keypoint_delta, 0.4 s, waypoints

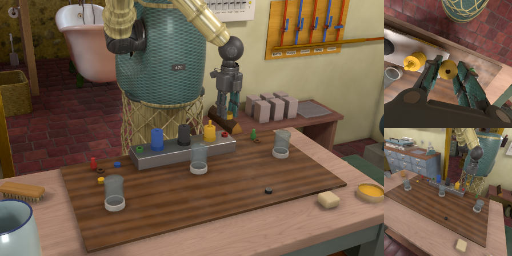R 147 592 1417, 1 100 0, 87 -1 49, 35. Camera 731, 1 42 91, 100 -3 0

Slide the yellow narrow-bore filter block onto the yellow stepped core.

R446470451502499506496500494
